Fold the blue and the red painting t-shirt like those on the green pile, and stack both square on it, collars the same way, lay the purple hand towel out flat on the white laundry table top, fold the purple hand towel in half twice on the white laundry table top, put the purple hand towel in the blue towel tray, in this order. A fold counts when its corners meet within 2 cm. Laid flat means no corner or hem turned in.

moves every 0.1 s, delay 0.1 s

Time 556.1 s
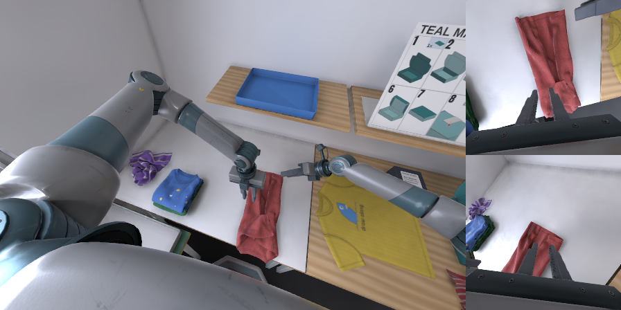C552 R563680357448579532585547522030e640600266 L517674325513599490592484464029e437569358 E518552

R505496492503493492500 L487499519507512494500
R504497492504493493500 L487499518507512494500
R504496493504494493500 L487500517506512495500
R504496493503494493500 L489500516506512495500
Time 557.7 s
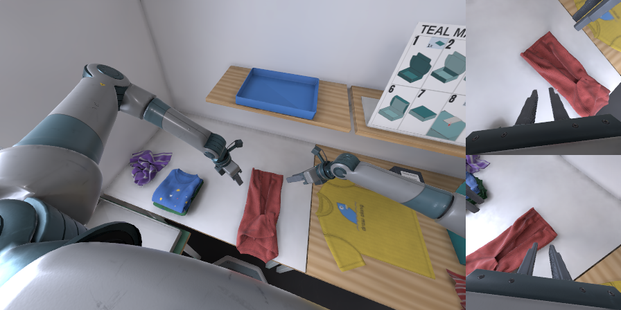C552 R568677350463588532585518549030e644594265 L506674346533594503560481423029e413563354 E518552

R501499496501497497500 L497500505503505497500e490506496
R501499496501497497500 L498500505503505498500e491508496
R501498497501497497500 L499499505503505498500e494502498
R501499497501497497500 L499499505502504498500
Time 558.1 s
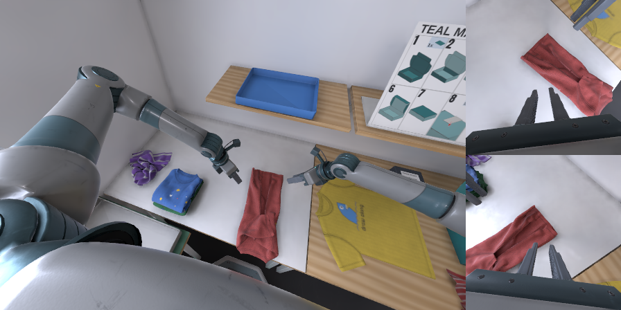C552 R569677349465588531584514553030e644593265 L505674348537593503555481418029e410564353 E518552

R500499497501497498500 L499500504502504498500
R500499497501498498500 L499500503502504498500
R500499497501498498500 L499500503502504498500
R500499497500498498500 L499500503502503498500
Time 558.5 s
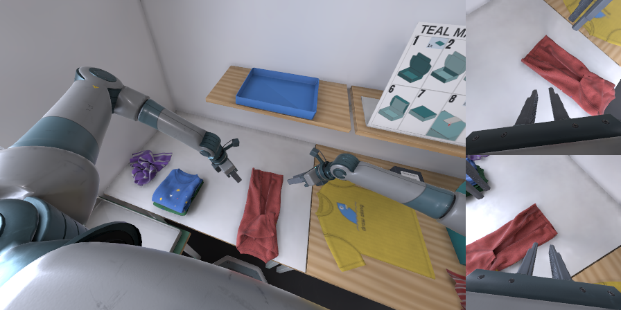C552 R569677349467589531582511556030e644592265 L505675350539592504550482415029e408565352 E518552

R500499498500498498500 L499500502502503498500
hold
L500499500
hold
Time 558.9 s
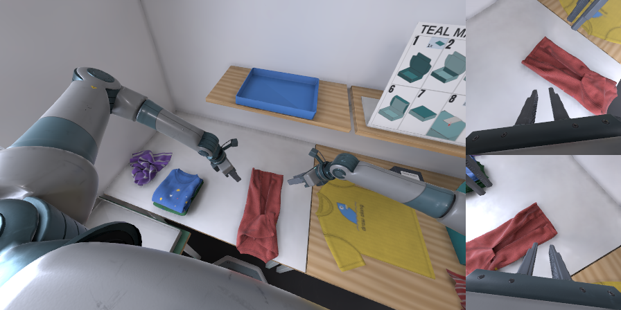C552 R569677348468590531581510557030e644592266 L504675351541591504546483413029e407565352 E518552

hold
L500499499
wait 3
R500500498
hold
hold
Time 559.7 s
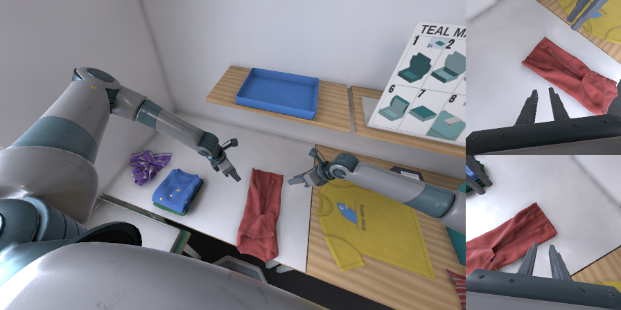C552 R569677348468590530581509558030e644592266 L504675351541591504546483413029e407565352 E518552

R500499499
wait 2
R499500501501498499497 L501500501500502500480
R499502503501496499500 L503500504501504501500e506501502
R498503506501494498500 L506501508502507501500e509501503
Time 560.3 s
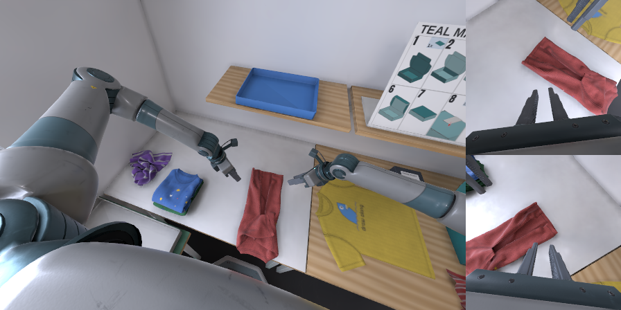C552 R569677348468590530581509558027e644592266 L504675351541591504546483413012e407564352 E518552

R497504508501492498500 L508502510503508501500e512501504
R496506509501490497500e491497517 L510503513503510501500e517498506
R495508511501488496500 L512505515504512501500e518500506
R495509513502486495500 L515508517505515501500e522504506
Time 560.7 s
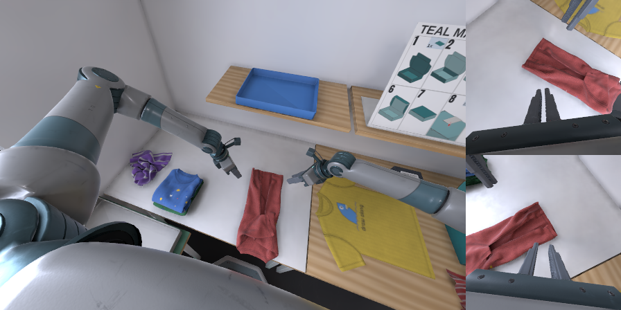C552 R569679351468590529576507565027e642592269 L507676355540592503538486409009e410565353 E518552

R494511515502484495500 L518510519505518501500e528505507
R493513515502483494500 L522513521506520502500e530511506
R492515516502481493500 L524515522506521502500e534513506
R492515516502480493500 L526517522507521502500e537516505
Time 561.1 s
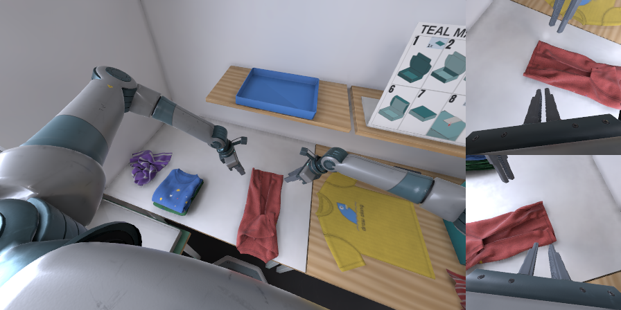C552 R567683356468591525563502577027e638591276 L513679361539592500520491402009e418566355 E518552

R491515516501480494500 L528518522507522502503
R491515515501481495500 L529519522507521501503
R491515513500482495500 L529521520507520501490
R492516510500483495500 L526522516506517501500
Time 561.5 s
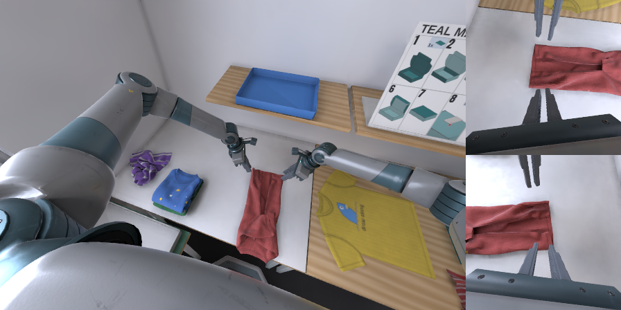C552 R564688361469593519544496590027e630592284 L522685369536593497495499400012e431571356 E518552

R493516508500485496500 L522522511505515501500
R495518505500490497500 L517522506504510501500
R495518503 L513522502
R497519502501498499500 L510521500502502500500
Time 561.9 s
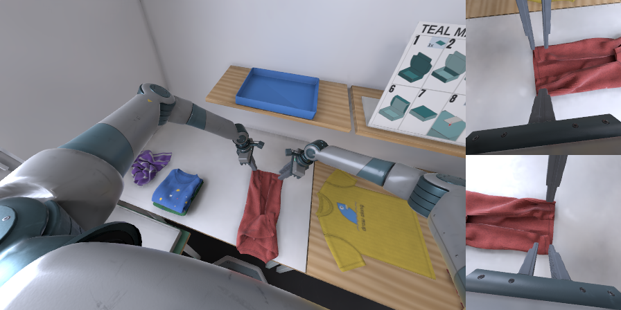C552 R561694365471595513527495596027e622595290 L530693374534594495477503403000e441579355 E518552

R497517502 L507519498
R499512501 L504512498
hold
hold
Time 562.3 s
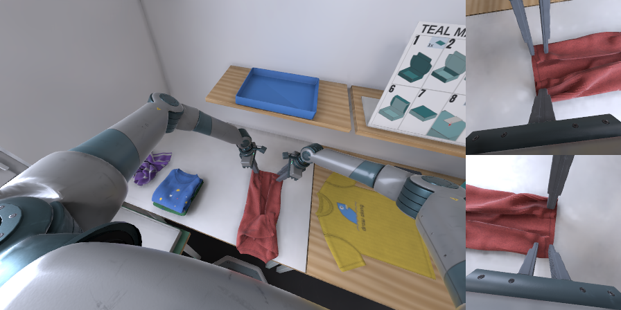C552 R561701365471595513525494597027e619599290 L532700374534594496475505403000e445585354 E518552

R499499499500500500500
hold
hold
L501500499e505502499
R500499499 L503500498e508502499
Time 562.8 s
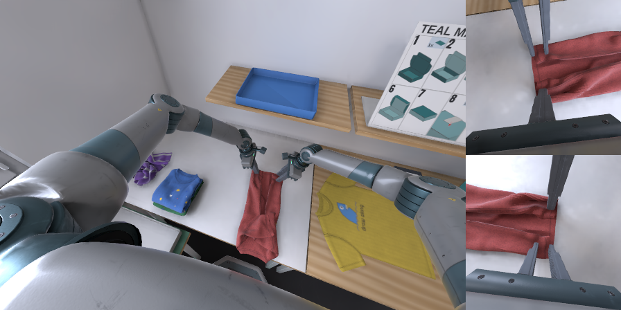C552 R560701366471595513525495597027e618599291 L533700374534594496475505403000e446585354 E518552

L507501497e509502498
L509500497e511504498
L511500496e512504498
L511499496
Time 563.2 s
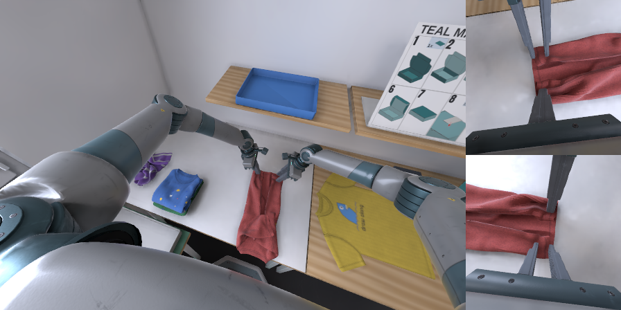C552 R561701366471595513525495597027e618599291 L535701373534594496475505403000e448585354 E518552

L510499496
L507499497
hold
L501499498
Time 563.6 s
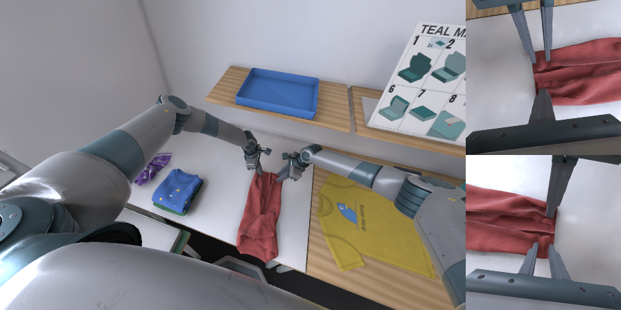C552 R560701366471595513525495597027e618599290 L538701373534594496475505403000e451585353 E518552

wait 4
L500498498
hold
hold
hold
L499490498500501500512
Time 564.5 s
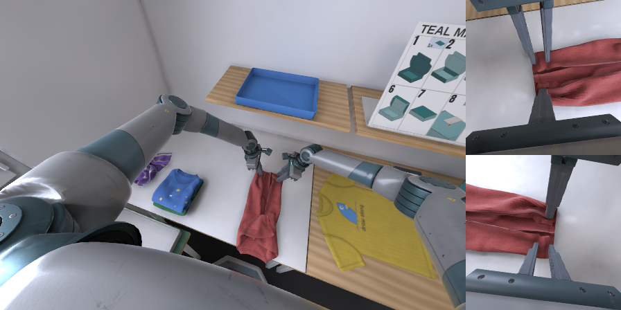C552 R561701366471595513525495597027e618599290 L539701372534594496475505403000e451585353 E518552

L498481498501501500522
L494479499502500504500
L490485499503500509506
L487492499503499511500
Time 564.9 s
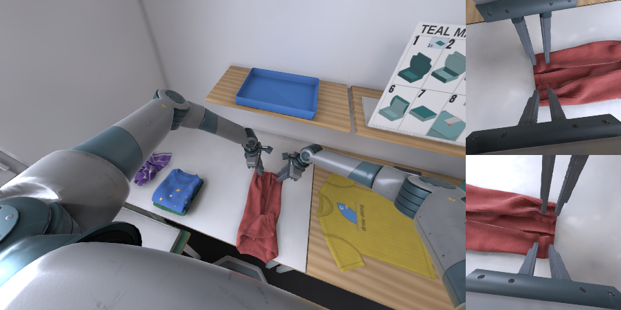C552 R561701366471595513525495597027e618599290 L538696372532595497474506403029e450582355 E518552

L486496500502500510500
L489498500502500507500e509492501
Le507496500
hold
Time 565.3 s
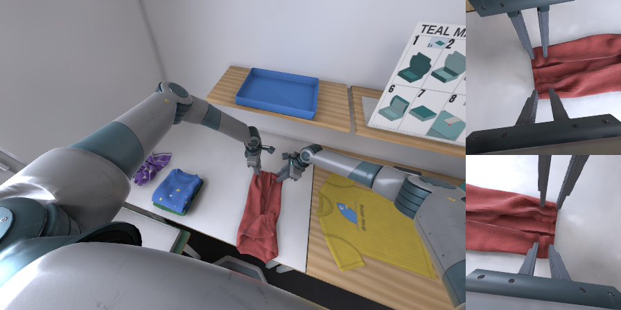C552 R560701366471595513525495597027e618599290 L533695372522597500474506404028e453576356 E518552

hold
hold
R499501498497500495500 L501505498499499503500
R499502498494501490500 L503512497498499505500
R498502498492501486500 L505518496497499507500
